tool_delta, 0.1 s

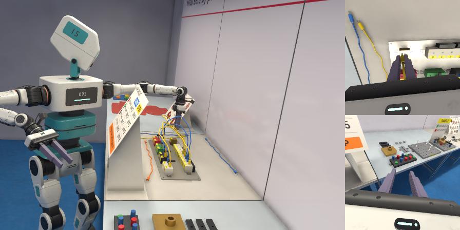R -376 546 1148, 80 47 -38, -43 0 -90, 44. L 99 624 2043, -2 100 0, 30 0 -95, 13. Base. Camera 752, 3 25 97, 99 -11 0

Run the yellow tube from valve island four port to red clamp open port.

R500500500500500500500 L471508510500485511488 B500500500
